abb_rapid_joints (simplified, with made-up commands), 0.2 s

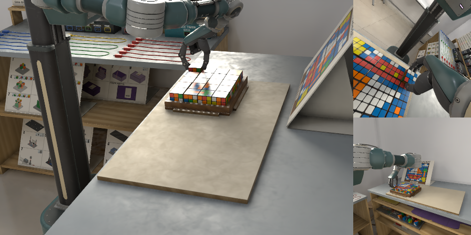R joints 82 14 -94 82 116 -99 -113, 428 36 76, 1 -1 -100, -100 -3 -1, 38, tips 14 21 125, 24 73 126, 6 73 125, -10 43 55, -22 42 51. Torso joints 640. Base. Camera 942 -1360 657, -35 82 -46, 93 36 -6
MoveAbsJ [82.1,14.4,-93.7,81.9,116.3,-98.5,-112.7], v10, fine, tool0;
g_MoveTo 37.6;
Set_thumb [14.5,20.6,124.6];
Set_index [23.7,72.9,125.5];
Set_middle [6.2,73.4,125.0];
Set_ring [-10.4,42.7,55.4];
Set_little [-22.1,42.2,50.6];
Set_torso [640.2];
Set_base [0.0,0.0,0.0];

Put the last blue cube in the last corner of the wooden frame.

MoveAbsJ [82.2,14.8,-93.9,83.2,114.8,-97.3,-112.2], v30, fine, tool0;
g_MoveTo 22.7;
Set_thumb [15.5,28.6,122.6];
Set_index [22.7,67.9,124.5];
Set_middle [6.0,69.4,123.9];
Set_ring [-10.2,42.6,55.5];
Set_little [-21.4,41.7,51.0];
Set_base [0.0,-0.1,0.0];
